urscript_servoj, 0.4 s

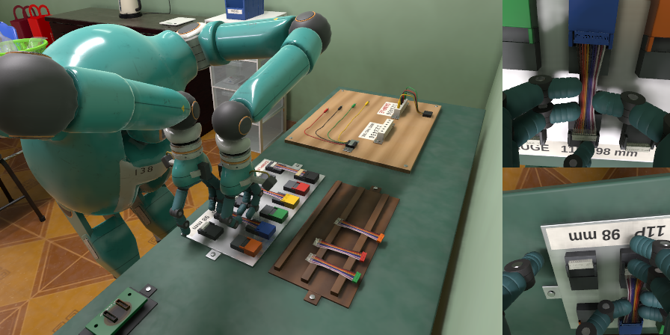R joints 133 50 -102 136 88 -68 21, 342 -66 27, 11 -4 -99, -2 100 -4, 76, tips 0 -47 146, 12 46 147, -12 46 146. L joints 124 39 -93 109 -85 73 10, 409 -12 12, 1 2 -100, 8 -100 -2, 8, tips 0 13 129, 12 -11 131, -12 -12 131. Torso joints 381. Base. Camera 804 -480 532, -52 67 -54, 81 59 -4
servoj([2.3222, 0.8661, -1.7726, 2.3673, 1.5329, -1.1880, 0.3729]) # right
rq_move(101) # right
set_thumb([0.000, -0.047, 0.146]) # right
set_index([0.012, 0.046, 0.147]) # right
set_middle([-0.012, 0.046, 0.146]) # right
servoj([2.1643, 0.6721, -1.6269, 1.9078, -1.4779, 1.2773, 0.1791]) # left
rq_move(239) # left
set_thumb([0.000, 0.013, 0.129]) # left
set_index([0.012, -0.011, 0.131]) # left
set_middle([-0.012, -0.012, 0.131]) # left
set_torso([0.381])
set_base([0.000, 0.000, 0.0000])

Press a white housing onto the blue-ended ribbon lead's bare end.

servoj([2.3118, 0.8718, -1.7760, 2.3259, 1.5397, -1.1879, 0.3239]) # right
rq_move(102) # right
set_middle([-0.012, 0.046, 0.147]) # right
servoj([2.1576, 0.6684, -1.6299, 1.8973, -1.4819, 1.2746, 0.1730]) # left
rq_move(255) # left
set_thumb([0.000, 0.010, 0.127]) # left
set_index([0.012, -0.008, 0.128]) # left
set_middle([-0.012, -0.009, 0.130]) # left
